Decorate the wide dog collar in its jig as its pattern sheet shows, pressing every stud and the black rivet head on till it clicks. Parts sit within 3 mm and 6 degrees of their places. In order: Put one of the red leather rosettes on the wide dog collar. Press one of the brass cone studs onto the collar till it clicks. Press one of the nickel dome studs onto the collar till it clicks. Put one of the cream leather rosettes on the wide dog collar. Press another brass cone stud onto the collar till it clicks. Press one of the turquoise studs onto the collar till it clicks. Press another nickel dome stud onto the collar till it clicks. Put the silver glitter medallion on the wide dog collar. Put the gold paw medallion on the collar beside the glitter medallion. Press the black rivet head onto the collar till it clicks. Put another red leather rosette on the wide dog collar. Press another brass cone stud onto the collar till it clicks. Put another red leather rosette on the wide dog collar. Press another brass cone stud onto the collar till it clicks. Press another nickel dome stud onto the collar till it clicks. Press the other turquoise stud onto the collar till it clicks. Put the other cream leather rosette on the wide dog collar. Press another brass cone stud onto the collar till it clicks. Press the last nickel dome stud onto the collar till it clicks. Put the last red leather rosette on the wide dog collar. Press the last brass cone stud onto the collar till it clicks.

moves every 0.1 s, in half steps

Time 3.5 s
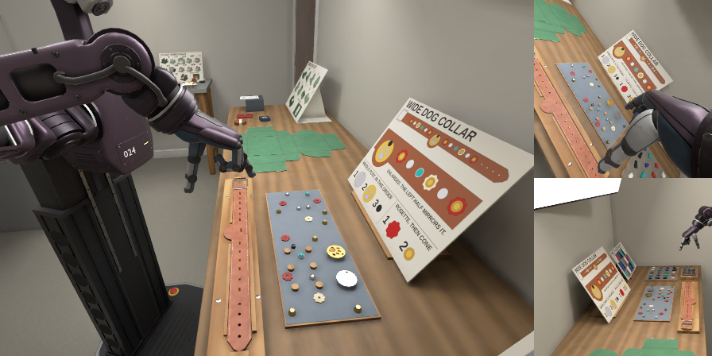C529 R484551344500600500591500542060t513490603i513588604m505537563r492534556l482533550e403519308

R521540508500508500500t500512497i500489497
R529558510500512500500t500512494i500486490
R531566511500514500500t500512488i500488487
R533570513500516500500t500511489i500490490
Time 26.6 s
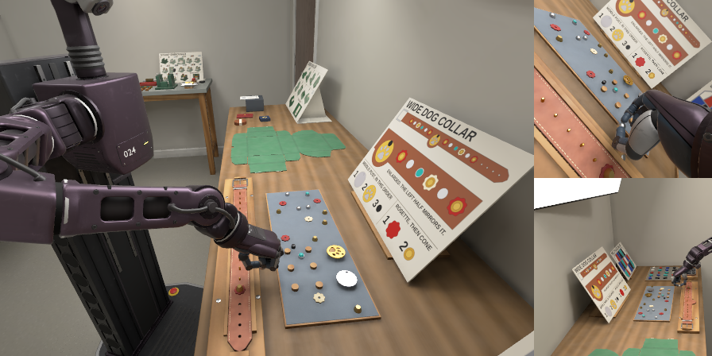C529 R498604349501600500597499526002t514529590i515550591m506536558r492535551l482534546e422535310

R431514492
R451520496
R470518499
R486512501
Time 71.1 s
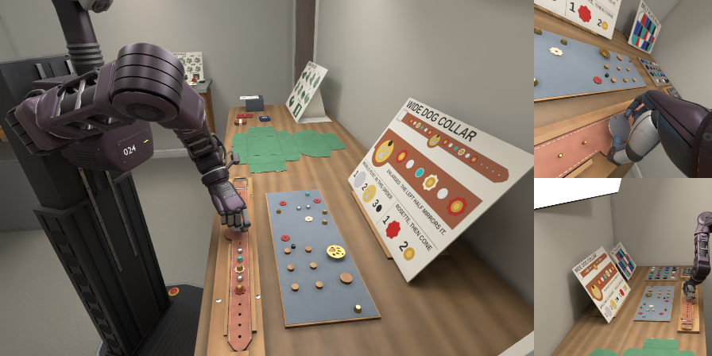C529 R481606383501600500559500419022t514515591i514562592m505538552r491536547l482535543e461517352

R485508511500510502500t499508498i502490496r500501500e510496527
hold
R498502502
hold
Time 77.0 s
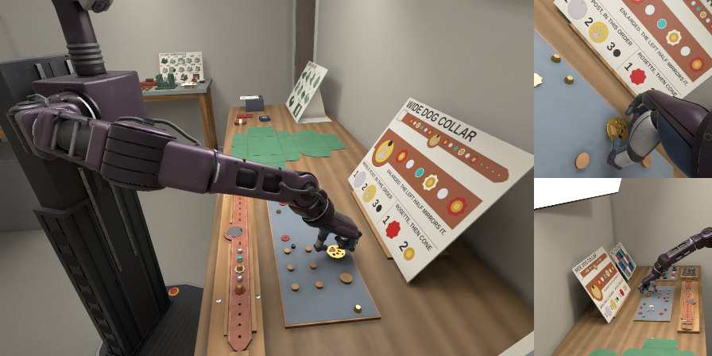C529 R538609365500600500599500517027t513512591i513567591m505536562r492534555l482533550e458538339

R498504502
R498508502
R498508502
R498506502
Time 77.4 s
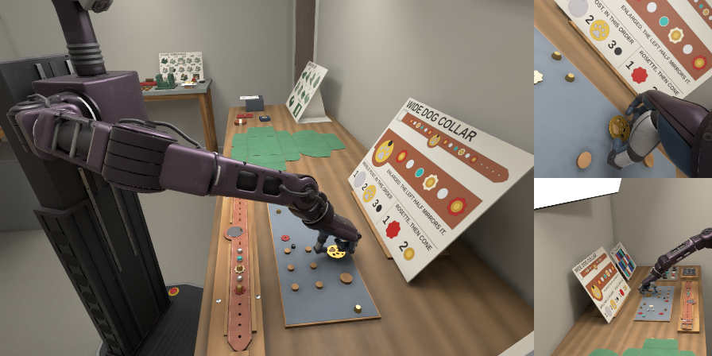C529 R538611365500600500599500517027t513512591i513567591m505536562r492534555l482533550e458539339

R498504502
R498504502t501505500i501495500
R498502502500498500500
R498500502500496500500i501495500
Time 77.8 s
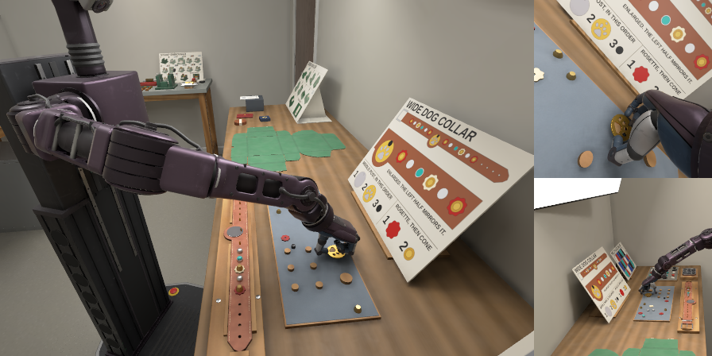C529 R538612365500600500598500518022t513516591i514563591m505536562r492534555l482533550e458540339

R498498502500496500500t500501500i500498500
Rt500500499i500497499
Rt500503499i500495499m500500498r500500498l501500498
Rt500506499i501493498m500500497
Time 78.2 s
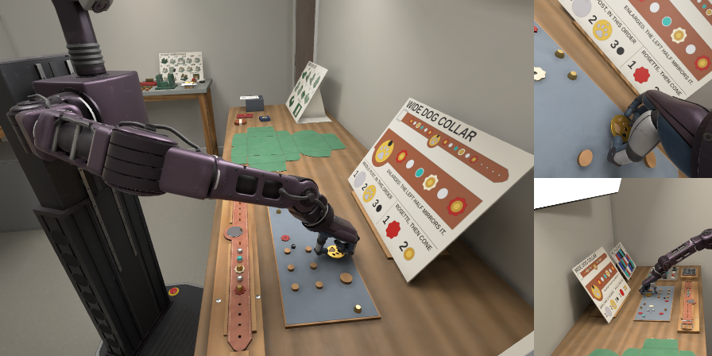C529 R538612365500600500598500519022t514515591i514562591m505537561r492534554l482533549e458540339

Rr500500497
R500496502t500509498i501491498m500500497l501500498
R500490502r500500498
R496482504m500500497r500500498l500500498
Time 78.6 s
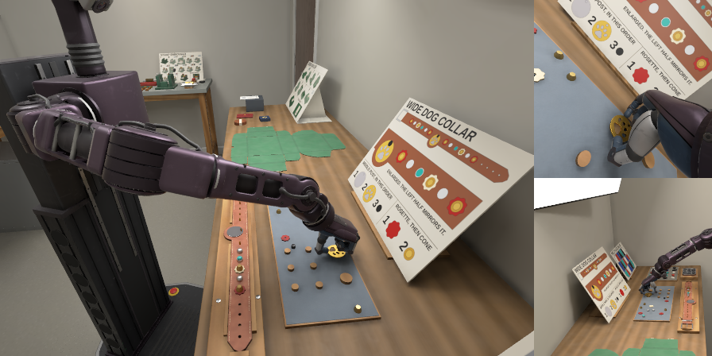C529 R538611365500600500598500519022t513515591i514562592m505537558r492534552l483533547e458540339

R485470507500496500500r500500498l500500498
R469464511500490500500
R441470519500482500500m500500498r500500498l500500498e471460464
R418480527500474500500e460462455
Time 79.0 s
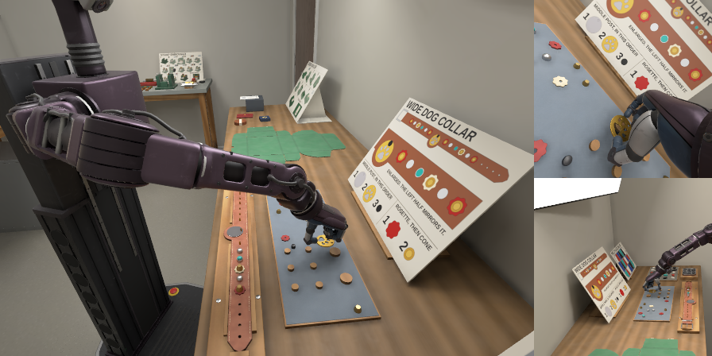C529 R530605368500600500596500528022t513515591i514562592m505537555r492534549l482533544e454534334

R400490532500466500500e456474452
R391496535500464500500m500501498r500501499l500501499e452480452
R387500538500464502500
R387502538500464502500
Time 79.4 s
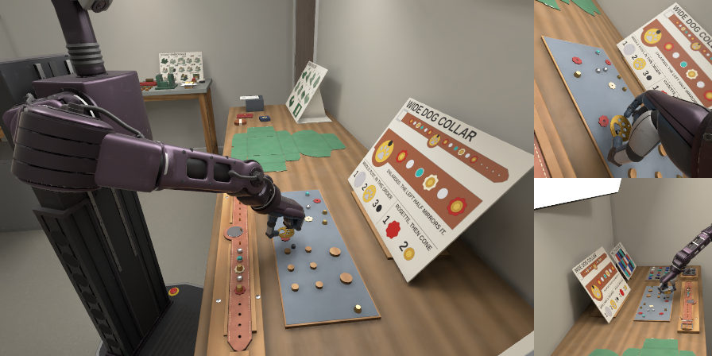C529 R508604375501600500586499551022t513515591i514562592m505538553r492534548l482534543e444530325

R389502537500462502500
R389502537500462502500r499501499l500501499
R400504532500466502500
R414508529500472502500
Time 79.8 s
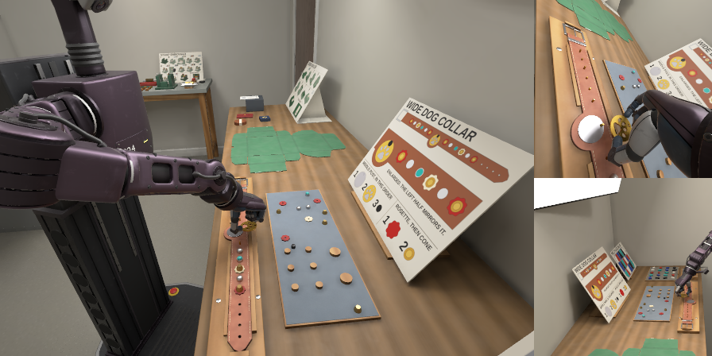C529 R487604382501600500571499571022t513515591i514562592m505538553r491535547l482535542e436530318

R440512521500480502500e481518486
R463514515500488502500e489520491
R481510508500494502500
hold
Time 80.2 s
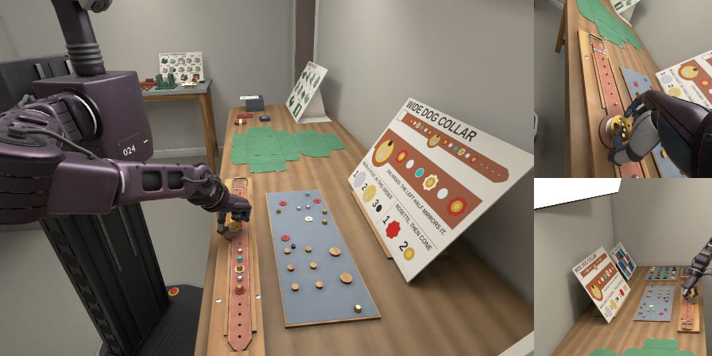C529 R480607384500600500565500576022t513515591i514562592m505538553r491535547l482535542e433533316

hold
hold
R500502504t501510497i502490496r500501500
R502504504t501513496i502487495
R502506504
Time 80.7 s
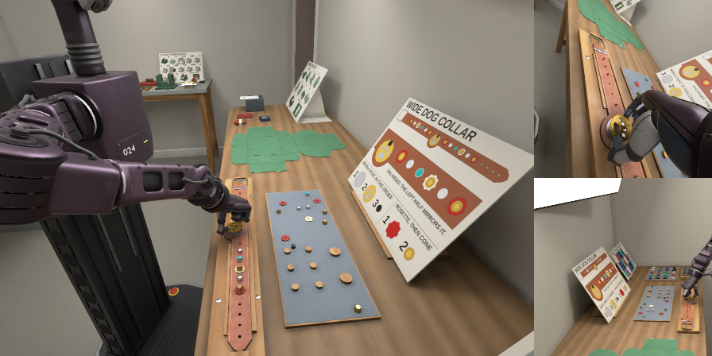C529 R480607384500600500565500576022t513515591i514562592m505538553r491536547l482535542e433533316

R500506502t501514496i502486494
R498506502
R498504502
R500504502
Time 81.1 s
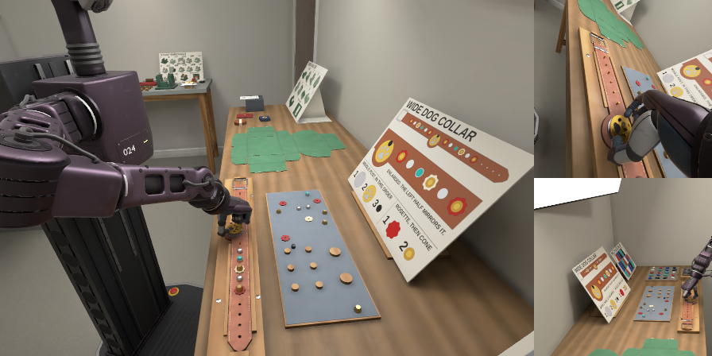C529 R480608384500600500565500576022t514515591i514562592m505538553r491536547l482535542e434534316

R500504502
hold
hold
hold
R498500502
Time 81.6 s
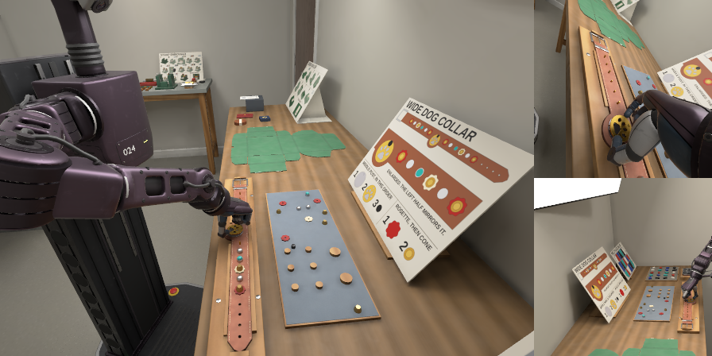C529 R480609384500600500565500576022t514515591i514562592m505538553r491536547l482535542e434535316

R498502502
R498504502
R500506502
hold
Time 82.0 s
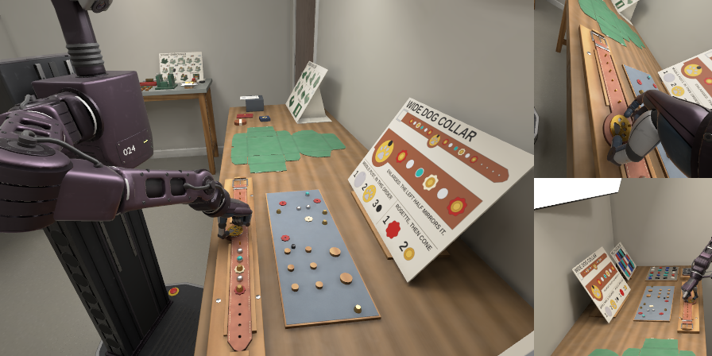C529 R480610384500600500565500576022t514515591i514562592m505538553r491536547l482535542e434536316

hold
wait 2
Rt500511497i502490496
Rt500504499i501496499
Rt500499500i500501500
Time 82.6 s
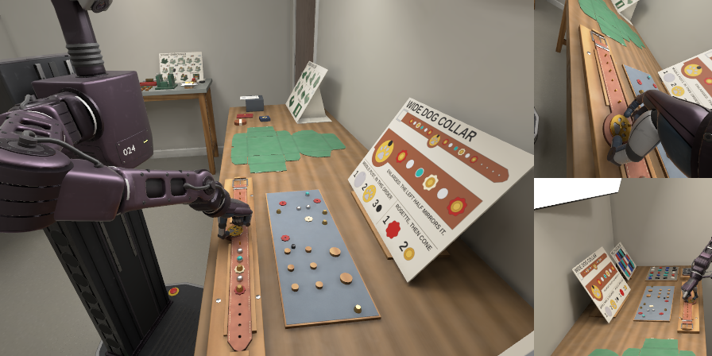C529 R480610384500600500565500576022t514515591i514562592m505538553r491536547l482535542e434536316

Rt499496500i499503500
hold
R498498504t500498500i500503500m500500501r500499501l500500501
Rt500501500i500502500m500499505r500499504l500499503
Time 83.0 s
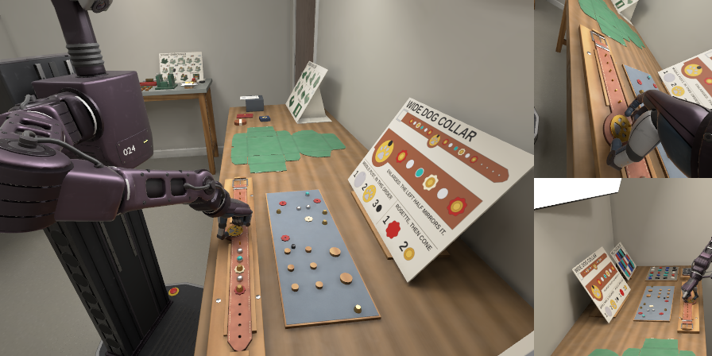C529 R480610384500600500565500576027t513512591i513565592m505538553r491535548l481535543e434536316

R500496502m500500505r500499503l501497504
R500494502m500500505r500498503l500499503
R500486502t500501499m500500505r500499504l500500502
R500478502t501506499i501494500m500499504r500499505l500500504
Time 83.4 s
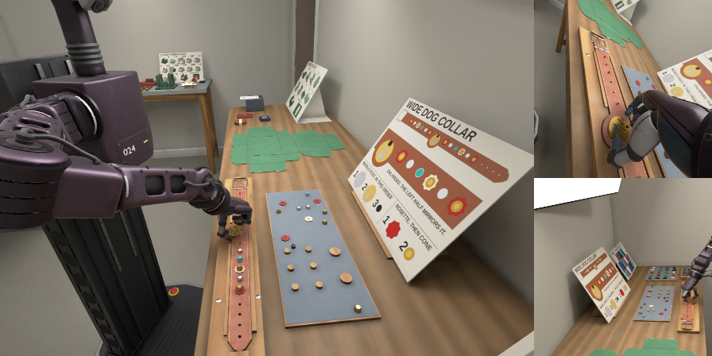C529 R480608384500600500565500576025t513513591i513566592m505537561r492534553l481533547e434535316

R504474500500504500500t501512500i501488500
R512478497500510500500t501510500i501488500m500500501
R524488494500520500500i501495500
R533496489500528500500t501504500i501497500
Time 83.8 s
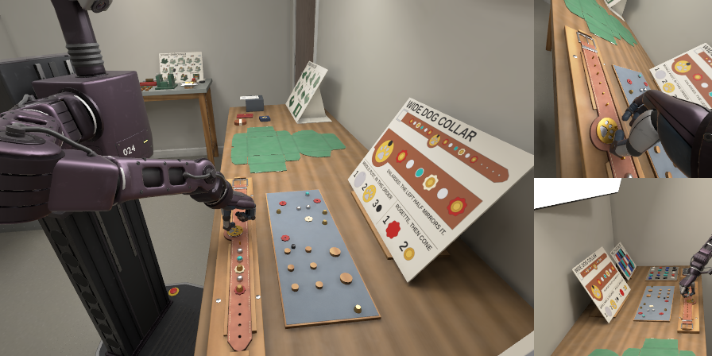C529 R483605383500600500572500569009t514524591i515554592m505536562r492533556l482533550e433533316

R541500487500532500500t500499500i500499499
R545500486500536498500t500497499i501494498m500500499r500501499l501500499
R547500486500538498500t500498500i500499500m500500501r500501500l501500500
R547498486500538500500t500502499i500498500m500500501
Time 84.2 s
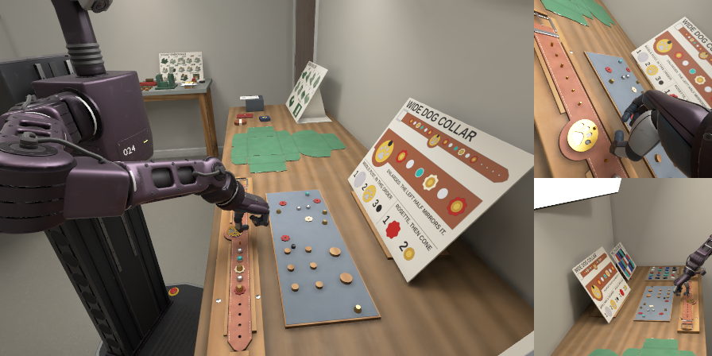C529 R493605380500600501588500548008t515523591i515551591m505536562r492534555l482533550e435537317

R547498486500538500500t501508498i501495498m500500498r500500498l500500499
R547500486500538498500t500501500i500499500m500500499r500499500l500500501
R545500484498536498500t500501501i499502501m500500501l500500501e524504518
R545498484498536500500r500500501l500500501
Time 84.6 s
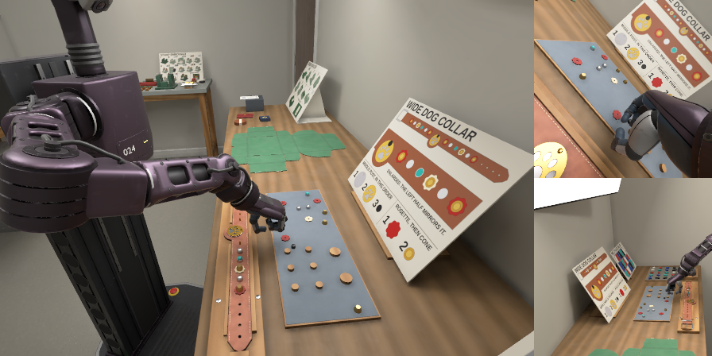C529 R503605376500600500597500524004t515526590i515551591m505536562r492533555l482533550e439539320

R545498486500538500500m500500501
R545500486500538500500i500501500
R541508487498534498500
R533516489498528498500
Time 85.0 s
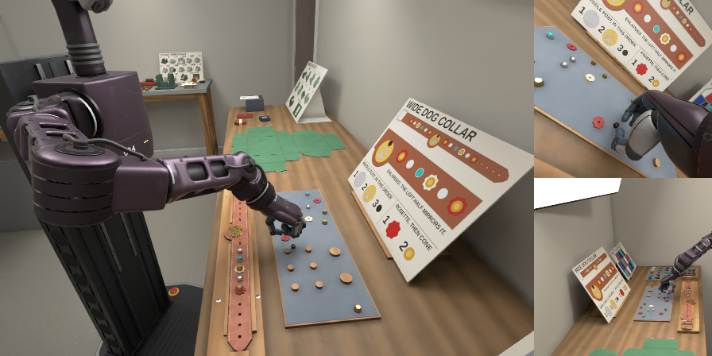C529 R512606373500600500600500498005t515527591i515552592m505536563r492534556l482533550e445540324

R524524494500520498500
R514524497500512500500
R504516500
R500504502
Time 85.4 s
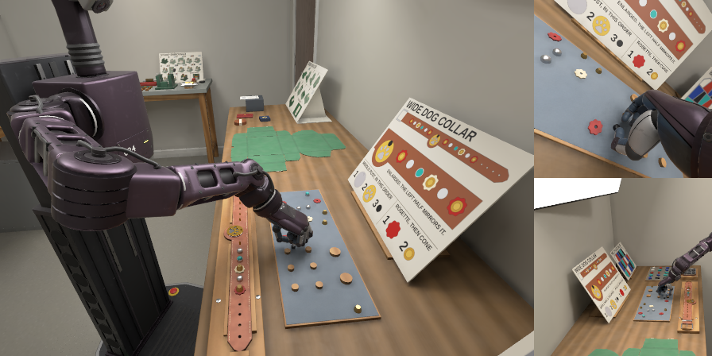C529 R514610371500600500600500491005t515527591i515552592m505536563r492534556l482533550e447544326

hold
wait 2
R502504502
R504510502
R502514502
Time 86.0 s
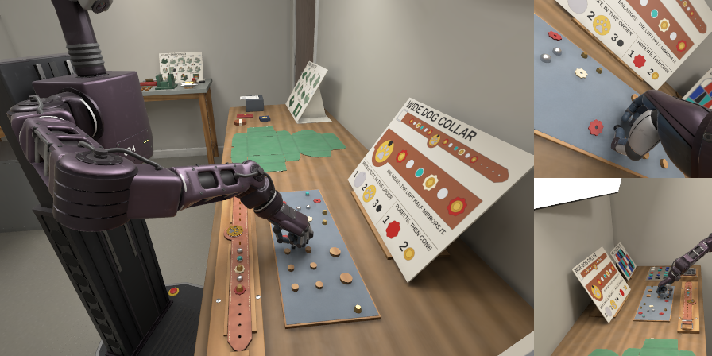C529 R515611372500600500600500491005t515527591i515552592m505536563r492534556l482533550e447544327

R500512502
R498508502
R498504502t500505500i501495500
hold
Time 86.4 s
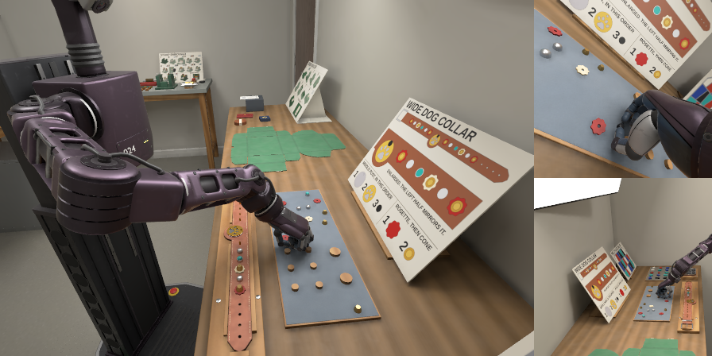C529 R515613371500600500600500491003t515528591i515551592m505536563r492534556l482533550e448546327

R498500502500498498500i501495500
Rt500499500i499500500
R498500502500498500500t500501498i500498498m500500499r500500499l500500499
Rm500500497r500500498l500500498
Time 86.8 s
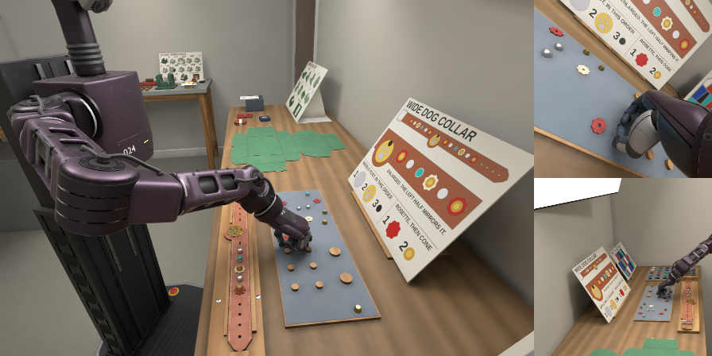C529 R515613371501600500600499492000t515530591i515549592m505536563r492534556l482533550e447546327

Rt500502499i500497499r500500497
Rm500500497l501500498
R500496504r500500498l501501498
R498490504m500500498r500501498
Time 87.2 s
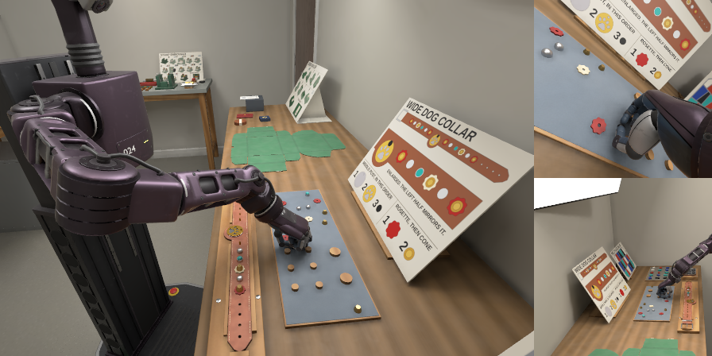C529 R515613372500600500600500492000t515529591i515548592m505536559r492534552l482533547e447546327

R496482504
R486470505500496500500e496476494
R475464510498492500500
R450466520498484500500
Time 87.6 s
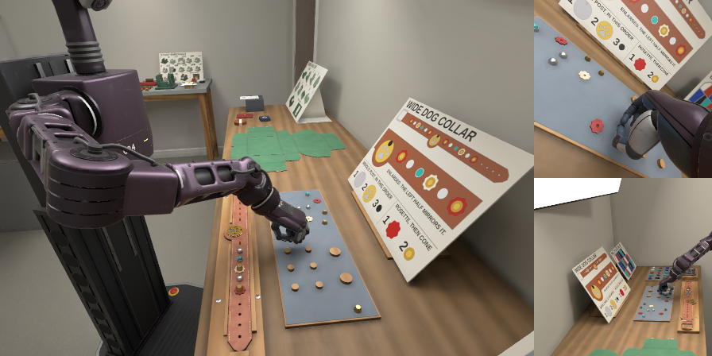C529 R513608372500600500600500494000t515529591i515548592m505536558r492535551l482534547e446542325

R428472530500478500500
R413482535500474500500
R407494538500472500500e470494474
R415504535500474502500
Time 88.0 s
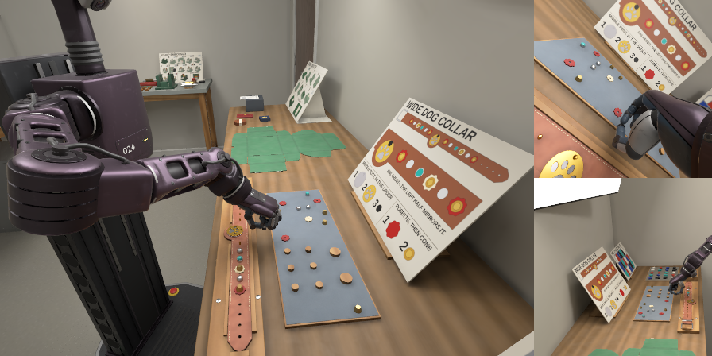C529 R496604379501600500599499512000t515529591i515548592m505536558r492535551l482534547e440540320

R428508532500478502500
R448512522500484502500
R467512515500490502500
R483508507500494502500
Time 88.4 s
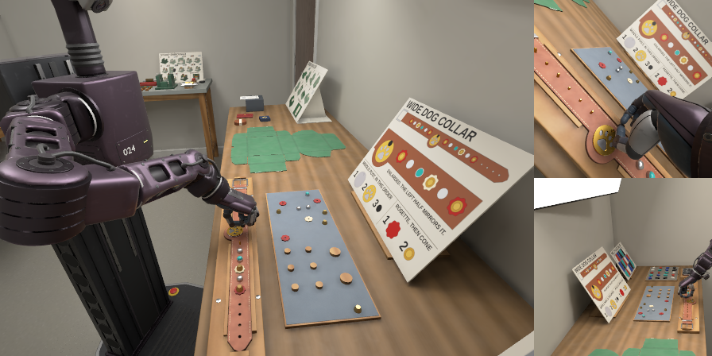C529 R485606384500600500597500524000t515529591i515548592m505536558r492535551l482534547e437542318

hold
hold
hold
R500502504
R500504504
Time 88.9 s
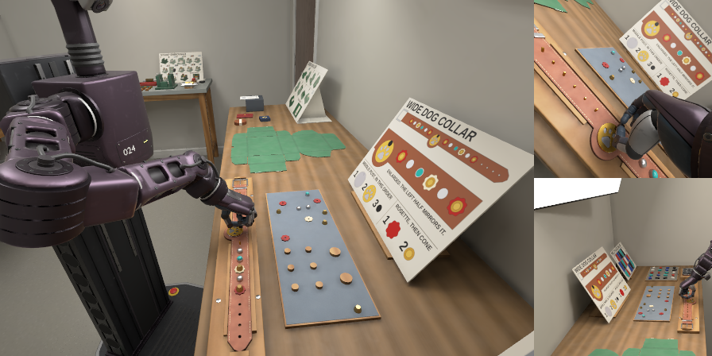C529 R484607384500600500597500525000t515529591i515548592m505536558r492535551l482534547e437542318

R500506502
R498504502
R498504502
R500504502
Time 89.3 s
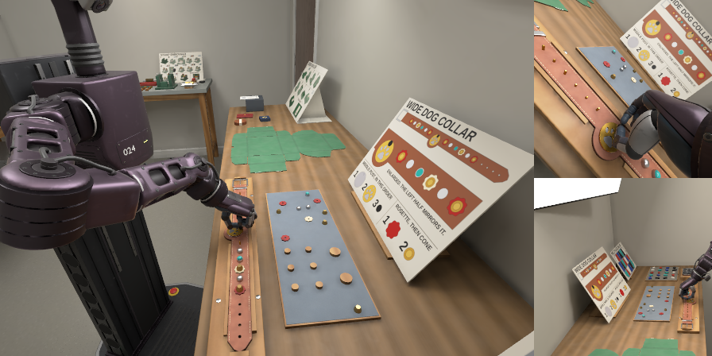C529 R484608384500600500597500525000t515529591i515548592m505536558r492535551l482534547e437543318

R500506502
R500506502
hold
hold
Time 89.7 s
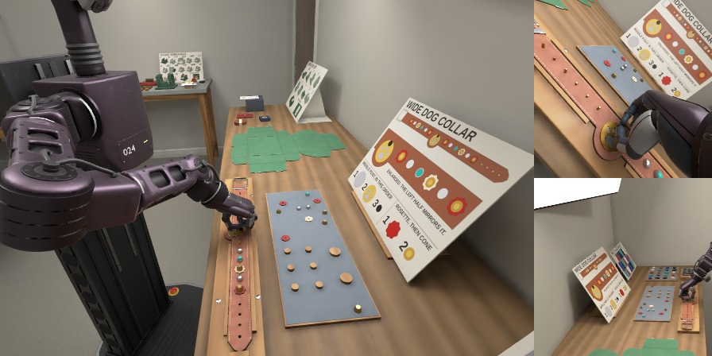C529 R484609384500600500597500525000t515529591i515547592m505536558r492535551l482534547e437544318

R498504502t501504498i501497498
R498508502t501507497i501494497m500501499r500500499l500500499
R500512502t501511495i502490495m500500498r500501498l500500498
R500516502500500500500t502514493i503487493m500500497
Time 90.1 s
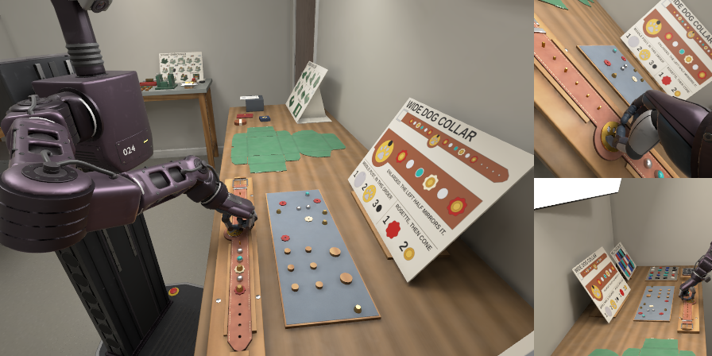C529 R484609384500600500597500525000t514529590i516547591m505537557r492535550l482534546e437544318

R500518500t502516491i503486492r500500498l500500498
R500520500t503518490i503485491m500500498r500501498
Rt503520489i504483490m500501498l500501499
Ri504483490l500501499
Rr499500499
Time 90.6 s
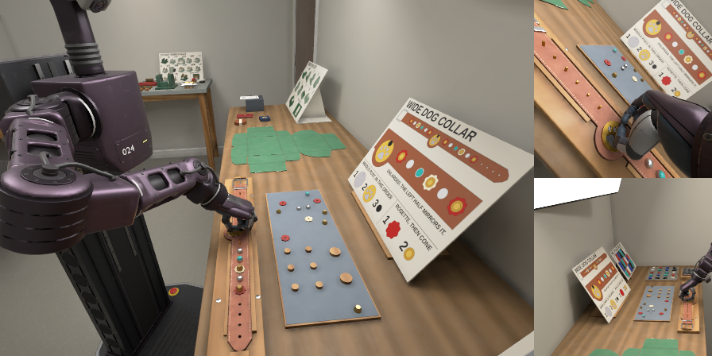C529 R484610384501600500597499525001t514529590i516547590m505538553r491536547l482535543e437545318

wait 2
R500508500t502510495i502491495
R498500500t500501500i500499500r501500500
R498496502t500498500i500502500
R498492502t499496500i499503500
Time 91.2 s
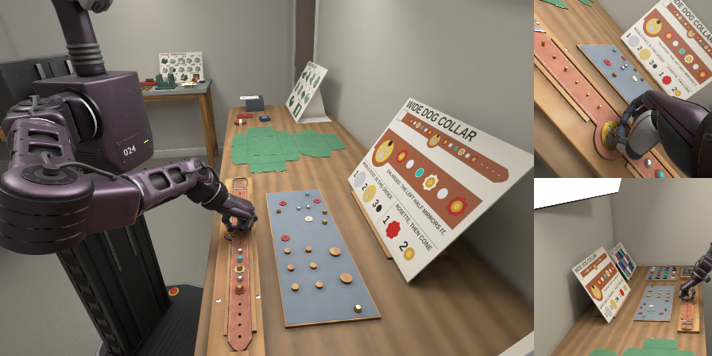C529 R484609384500600500597500525001t515529590i516548591m505538553r492536547l482535543e437545318

R500482502i499503500e500482498
R502474502t500496500i499505500m500499502r500499501l500500501e500476498
R510478501t500495501i499507501m500500505r500499503l501498502e502478500
R520486500i499506501m500500505l500498504
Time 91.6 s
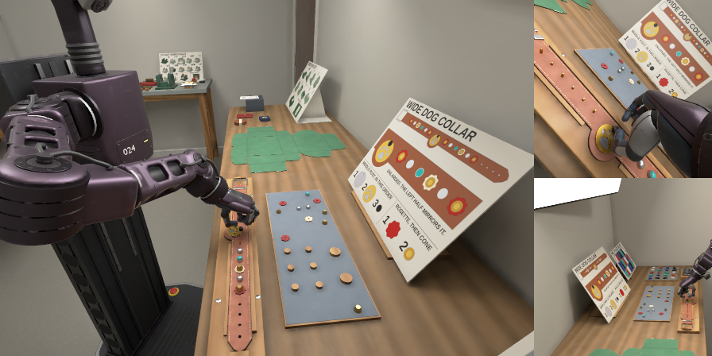C529 R485605384500600500597500525009t514524590i515554591m505537555r492535549l482534544e437541318

R542494496500502500500m500500505r499499505l500499503
R562498493500504500500t500499500m500500504
R576500492i500501500m500499504r500499504l500500501
R580500491500502498500r500500502l500500501
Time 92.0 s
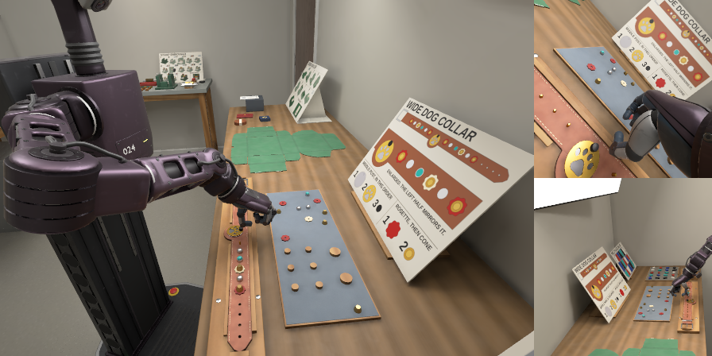C529 R496605382500600500597500524013t514521591i514557592m505537561r492534553l482533547e441539321

R574506492500504498500r500500502l500500501
R560516493l500500501e528502524
R542524494l501500501
R528524498l501500501
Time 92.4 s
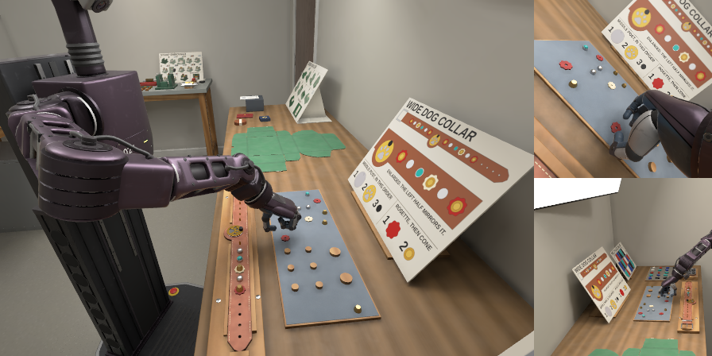C529 R509608380500600500598500522013t514521591i514558591m505536562r492534555l482533548e446540325

R512516499l500500501
Rl500500501
hold
hold
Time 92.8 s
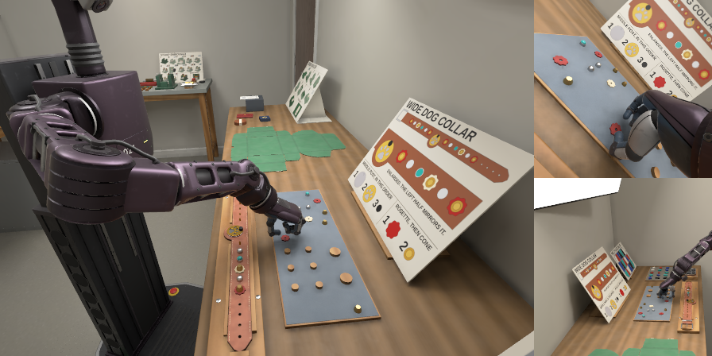C529 R511610380500600500598500522013t514521591i514558591m505536562r492534555l482533549e447541326

hold
R498506502
R498514502
R498516502
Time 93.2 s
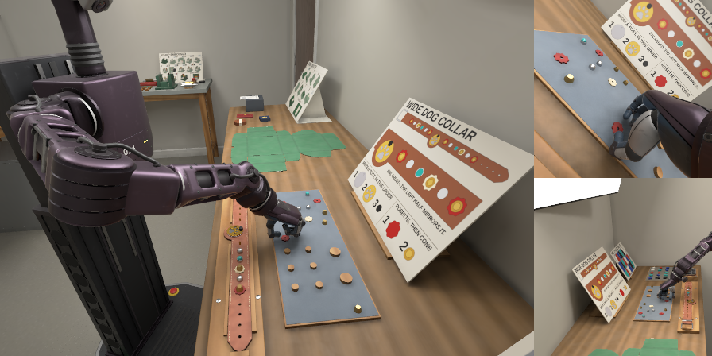C529 R511612380500600500598500522013t514521591i514558591m505536562r492534555l482533550e447542326

R498516504
R498510504
R500506502t500505500i500495500
hold
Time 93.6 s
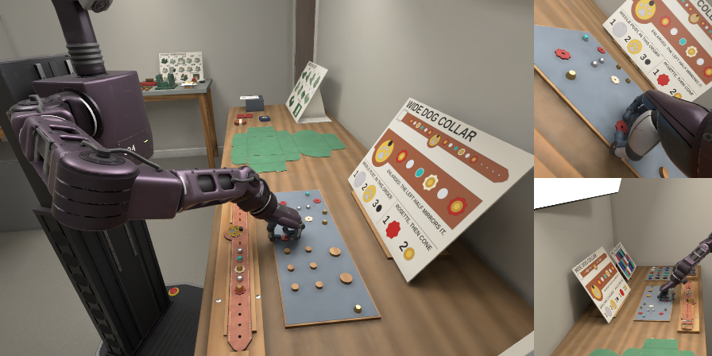C529 R511614380500600500598499522010t514523591i514555592m505536562r492534555l482533550e447544327

R498502502500496500500i500495500
Rt500499500i500499500
Rt500500499i500498499m500500499r500500499
Rm500500498r500500498l500500498
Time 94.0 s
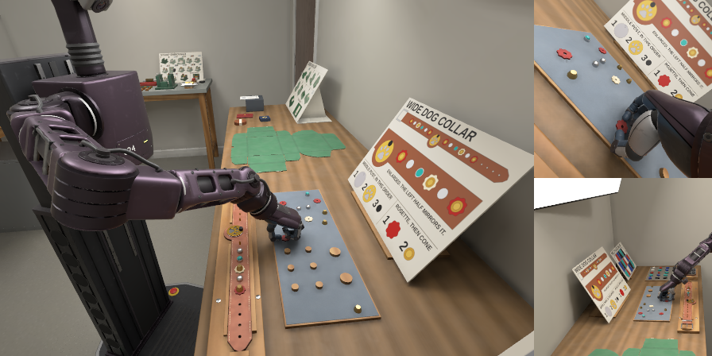C529 R511614380500600500597499524009t514524590i515554591m505536562r492534555l482533549e447544327

Rt501502499i501497499m500500497r500500497
hold
R498498502m500500498r500501498l500500498
R498492502m500500498
